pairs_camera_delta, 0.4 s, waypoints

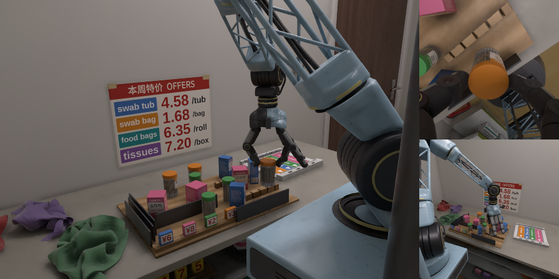R 188 67 989, 6 96 28, 99 -1 -16, 47, tips 0 -37 176, 30 109 170, 0 33 178, -30 108 170. Camera 499, -4 -96 -28

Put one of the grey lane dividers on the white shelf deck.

position x=+41 y=-12 z=+36 rotation rx=+0.0 ry=+0.9 rz=+0.4 grip=-15 thumb thumb_x=+0 thumb_y=+9 thumb_z=-2 index index_x=+0 index_y=-1 index_z=+1 middle middle_x=+0 middle_y=-14 middle_z=-3 ring ring_x=+0 ring_y=+0 ring_z=+0
